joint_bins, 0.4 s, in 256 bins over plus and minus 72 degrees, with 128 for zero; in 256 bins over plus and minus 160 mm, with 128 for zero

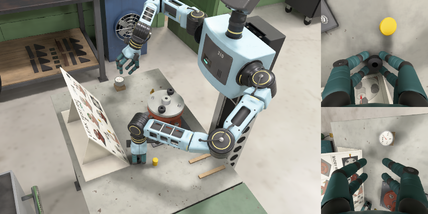R joints 85 82 -85 137 -111 80 54, 419 -285 170, 37 -5 -93, -93 -5 -37, 31, tips 18 -23 131, 19 23 131, -19 24 131, -19 -24 131. L joints 62 27 -74 80 -115 88 120, 520 125 21, 0 0 -100, 33 95 0, 18, tips 19 16 131, 19 -19 131, -19 -18 131, -19 17 131. Torso joints 749. Base. Camera 817 791 1073, -35 -61 -71, -90 44 6

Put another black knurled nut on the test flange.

128 128 128 128 128 128 128 70 128 128 128 128 128 128 128 128 128 128 128 128 128 128 128 128 128 128 128 6 128 122 128 128 132 128 128 132 128 128 123 128 128 128 128 128
